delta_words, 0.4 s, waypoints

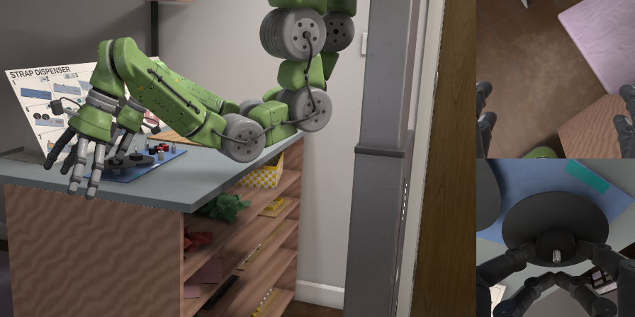R -346 389 1552, -46 88 -10, 20 -1 -98, 35, tips 18 -25 146, 18 26 146, -18 5 146, -18 -7 146. L -323 317 1073, -38 91 -17, -56 -8 82, 126, tips 18 74 147, 18 -74 147, -18 -74 147, -18 74 147. Base. Camera 449, 1 24 97, 100 -3 0

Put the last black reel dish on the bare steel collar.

R down 9 close 15t500507498i500490498m500491496r500509496 B500500500
